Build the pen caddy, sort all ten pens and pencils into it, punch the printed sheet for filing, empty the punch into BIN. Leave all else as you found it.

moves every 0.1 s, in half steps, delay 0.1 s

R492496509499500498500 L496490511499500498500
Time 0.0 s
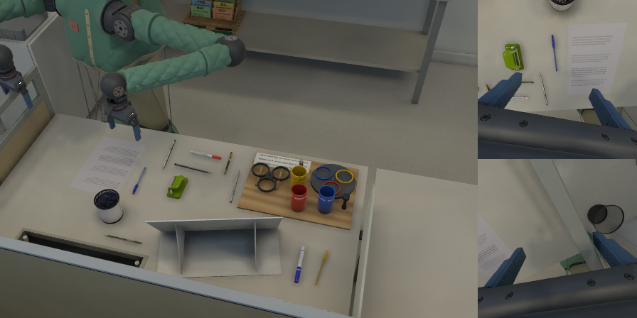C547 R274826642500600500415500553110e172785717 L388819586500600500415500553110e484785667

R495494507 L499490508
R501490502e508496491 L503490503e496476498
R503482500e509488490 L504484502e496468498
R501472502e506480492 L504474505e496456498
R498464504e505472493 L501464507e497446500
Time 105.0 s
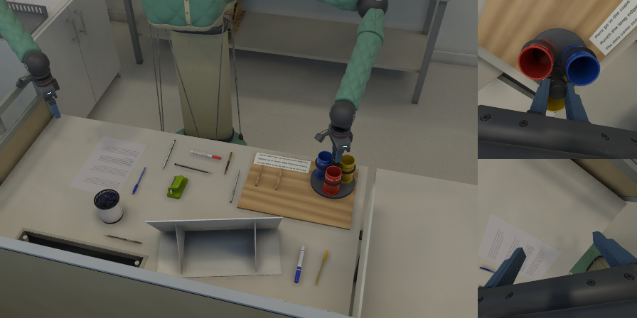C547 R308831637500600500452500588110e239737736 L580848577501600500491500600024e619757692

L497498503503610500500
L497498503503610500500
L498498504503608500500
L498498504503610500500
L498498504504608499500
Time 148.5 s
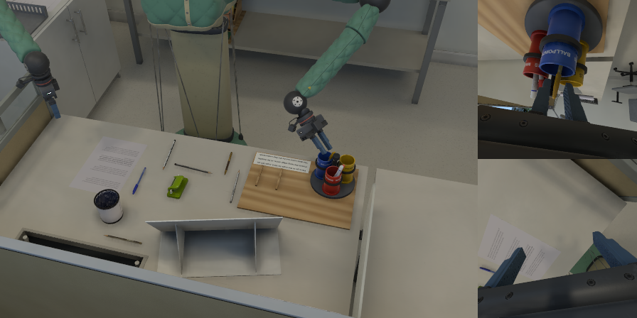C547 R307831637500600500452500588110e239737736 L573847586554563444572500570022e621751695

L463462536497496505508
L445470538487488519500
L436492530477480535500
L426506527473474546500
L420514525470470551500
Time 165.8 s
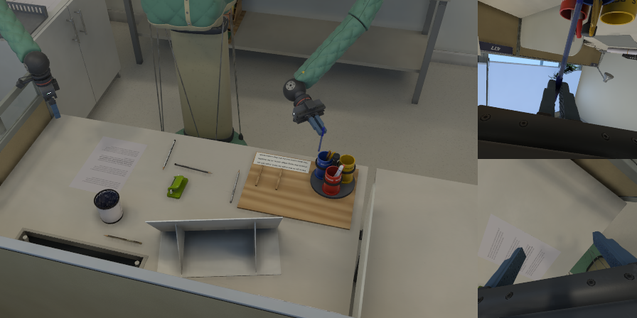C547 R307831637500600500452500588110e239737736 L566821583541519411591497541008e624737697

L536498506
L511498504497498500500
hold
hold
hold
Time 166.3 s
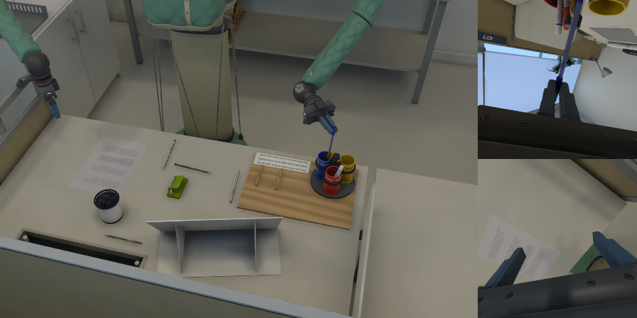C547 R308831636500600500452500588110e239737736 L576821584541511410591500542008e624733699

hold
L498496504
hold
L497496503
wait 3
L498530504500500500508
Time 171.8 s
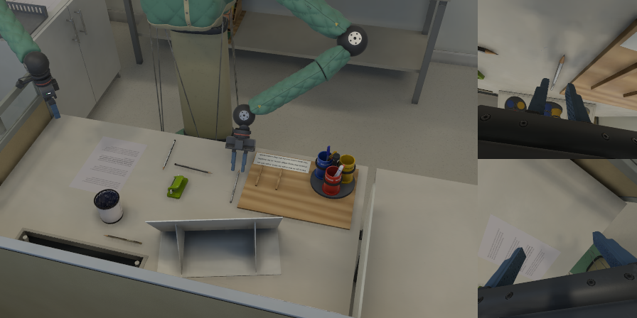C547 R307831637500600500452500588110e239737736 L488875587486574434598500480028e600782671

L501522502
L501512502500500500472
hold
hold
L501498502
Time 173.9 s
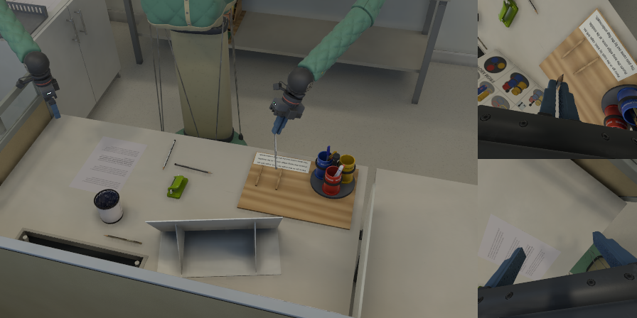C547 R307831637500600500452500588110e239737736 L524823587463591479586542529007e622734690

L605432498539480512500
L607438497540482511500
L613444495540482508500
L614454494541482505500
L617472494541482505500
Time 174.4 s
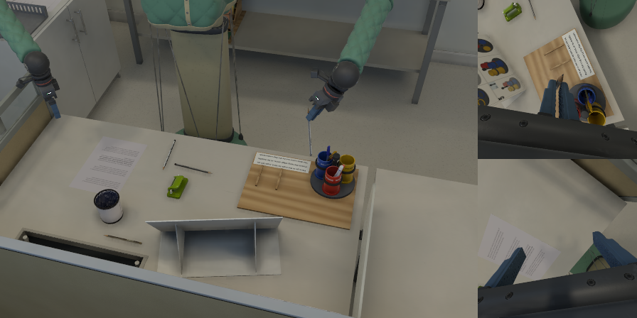C547 R308831637500600500452500588110e239737736 L556804585454588507572533561007e624726697

L616492492541482502500
L607524492541484500500
L587554493538486499500
L556566495532488497500e478548443
L529562497525490495500
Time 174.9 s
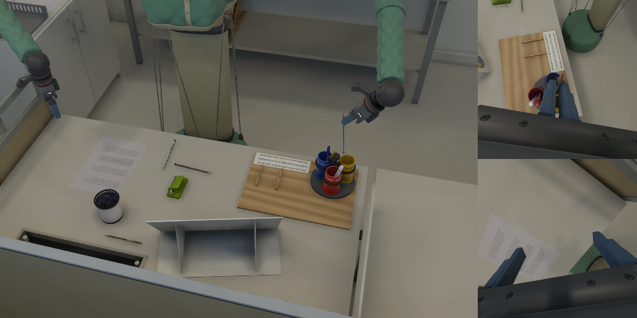C547 R308831636500600500452500588110e239737736 L585809582448579531560509579007e622733689

L508536501515496496500
hold
hold
hold
hold
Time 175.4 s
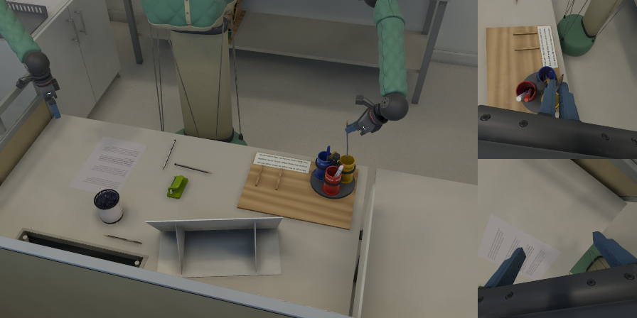C547 R307831637500600500452500588110e239737736 L587816582448577537558500581007e620737684

hold
L496498501
hold
hold
L497496503
L497496503
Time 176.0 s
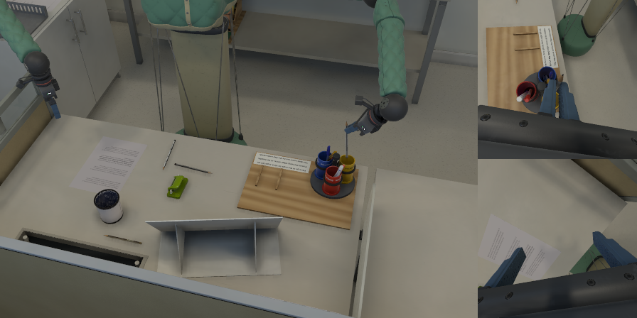C547 R308831636500600500452500588110e239737736 L587816582448577537558500581007e620738684

hold
L501512502499500498508
L504542499499498498500
L506566498
L509578495
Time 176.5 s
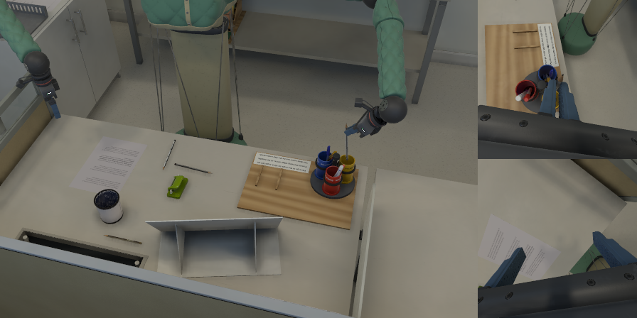C547 R308831637500600500452500588110e239737736 L587818581449578536558500581007e619739683

L507576496
L507562496
L506548498
L504536499
L500520500
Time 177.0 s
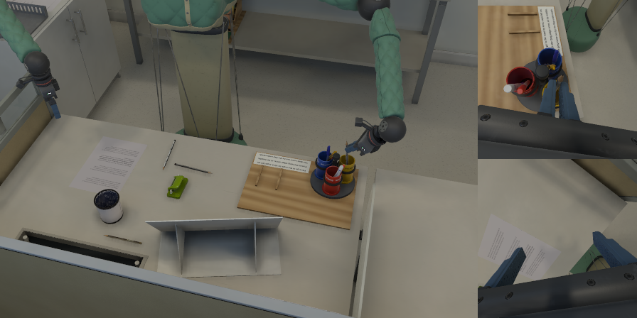C547 R308831636500600500452500588110e239737736 L590840580448578536557500582007e616748677

L500506503
L500498503500500500512
hold
hold
hold
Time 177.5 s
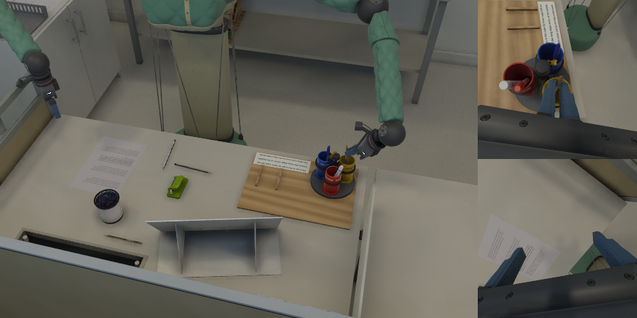C547 R308831637500600500452500588110e239737736 L590843579448578536557500582018e615750676

hold
hold
hold
hold
L498494504
L498492504
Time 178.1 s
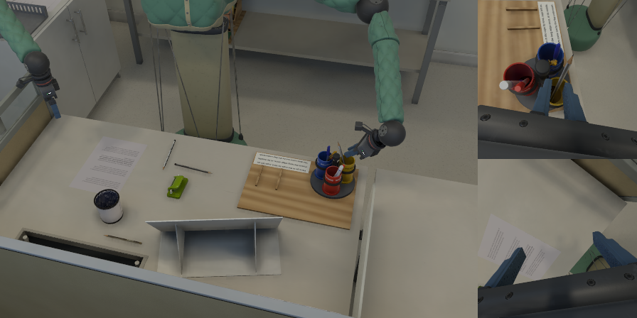C547 R308831637500600500452500588110e239737736 L590843579448578536557500582019e615750676

hold
hold
hold
L508472491
L509450482500498500508e493492479
L460466492500496500500
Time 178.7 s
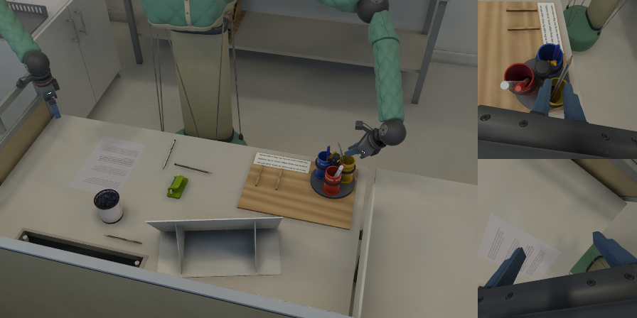C547 R308831637500600500452500588110e239737736 L590842579448578536557500582019e615749676

L401492506500496500500
L373510517500494500500
L375512518500492500500
L373516519501492502500
L375518518500494503500
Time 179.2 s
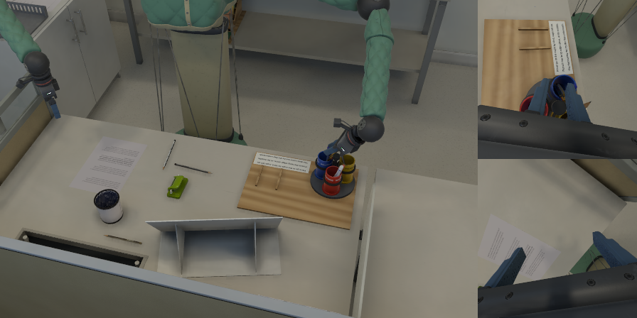C547 R307831637500600500452500588110e239737736 L571838579447578534554500584027e616748677

L379520517500494503500e487520482
L378520518500492503500e484522474
L373520519500492500500
L374520521500492500500
L380520519500492503500
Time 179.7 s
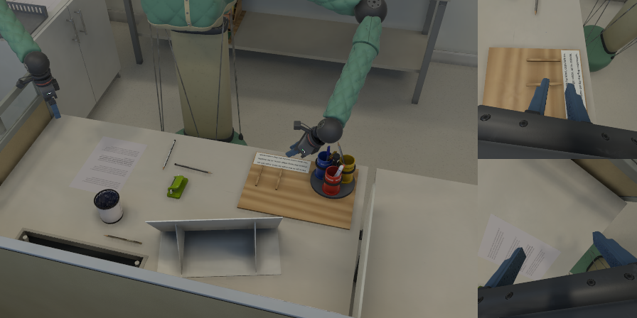C547 R308831636500600500452500588110e239737736 L533845584444577530548500588027e613753673

L379524520500494503500
L380524519501494502500e467542460
L376524520501494502500e463540455
L378526518500492503500
L379528520500492503500
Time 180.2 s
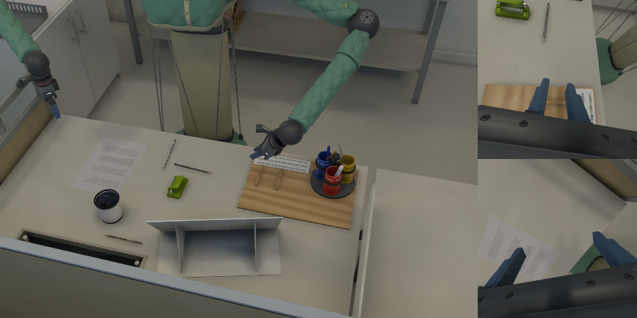C547 R307831637500600500452500588110e239737736 L500852589441576528542500591027e606762665

L383528519500494500500
L380530519500494500500e445554452
L385534518500492503500e442554455
L392536517500492503500e440554459
L416536515e448548468
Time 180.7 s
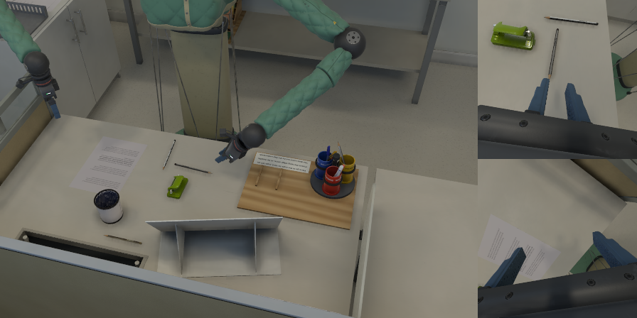C547 R307831637500600500452500588110e239737736 L467861594438575524536500593027e594776655

L442534512500496500500e457540476
L474520506e476524486
L493504504e488510492
hold
hold
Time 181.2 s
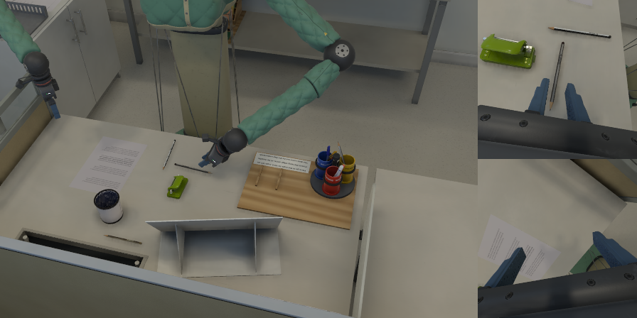C547 R307831637500600500452500588110e239737736 L453869596437575522533500594027e586783650

hold
hold
L503498500
L506500501
L506500501
hold
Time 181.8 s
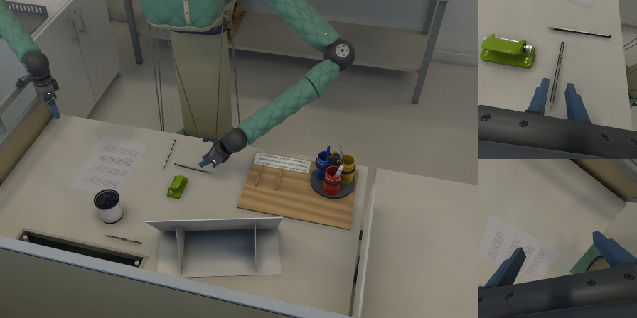C547 R307831637500600500452500588110e239737736 L453869596437575522533500594027e586783651

hold
L501522502500500503500
L501546502
L501550502
L501538502500502500500
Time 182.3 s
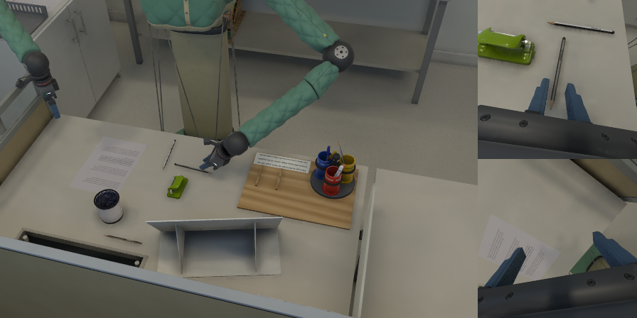C547 R307831637500600500452500588110e239737736 L454872596437574522533500594027e585786651

L501526502
L501516502500500500473
hold
L501500502
hold
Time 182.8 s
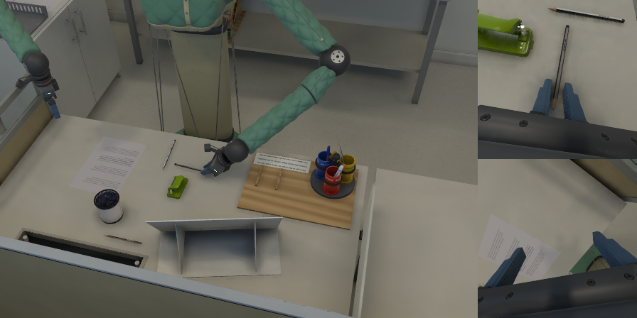C547 R307831637500600500452500588110e239737736 L454881595437574523534500594009e582790652

hold
hold
L503470503504496499500e502484490
L507440502510488497500
L520410499521476491500
L537396501533466486500
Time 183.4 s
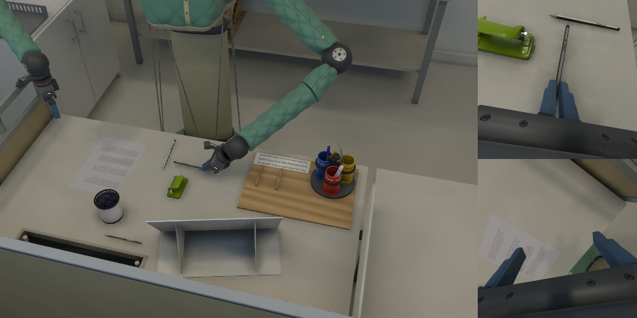C547 R307831637500600500452500588110e239737736 L454877596437574523531498595007e584786651

L555392501537460485500
L568396498540458485500e546432514
L580404496540458485500e545428517
L590408496540458482500
L593416496540458482500
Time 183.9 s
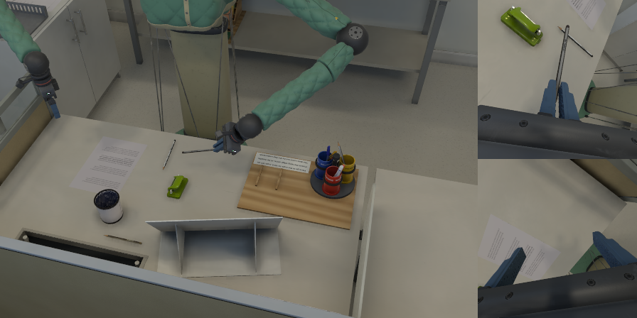C547 R307831637500600500452500588110e239737736 L470847595439575524490462592007e598767656

L597418495540458482500
L603424495540458482500
L606428496539458481500
L604434494537458482500
L609434493536456481500
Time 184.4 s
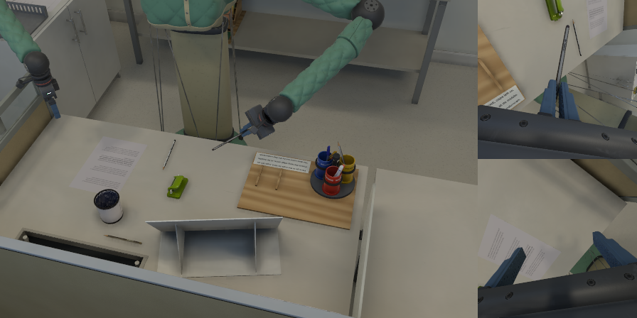C547 R307831637500600500452500588110e239737736 L497826593441576528449438560007e611750668

L613440495537456479500
L610446495536458481500
L613448492536458481500
L616452492537458479500
L614460494536458478500
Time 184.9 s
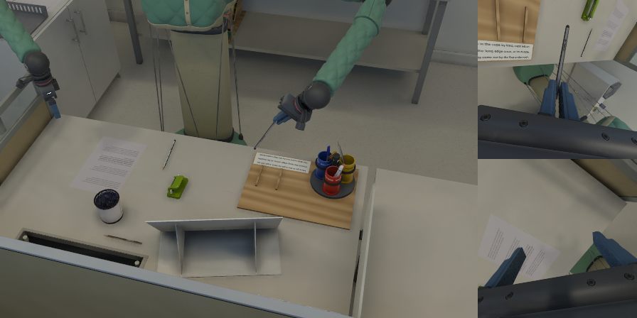C547 R307831637500600500452500588110e239737736 L528811591443576530422438510007e619737681

L619464493536456478500
L619470493535456479500
L620478491533456478500
L619494490535458476500
L619508490535458476500
